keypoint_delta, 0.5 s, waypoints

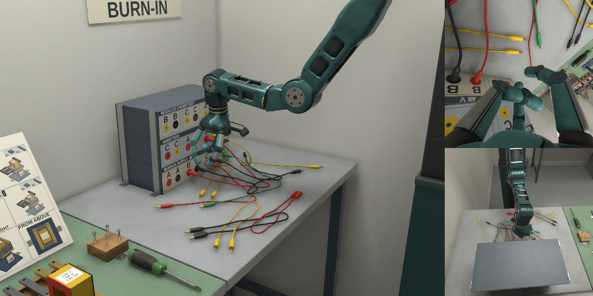R -55 490 1254, -28 87 -40, -41 -49 -77, 30, tips 0 30 106, 17 10 152, -17 10 152. Base. Camera 1441, 0 34 94, 100 1 0

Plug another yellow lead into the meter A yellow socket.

R472573500534505500554504482t500500500i500500499m500500499 B500500500
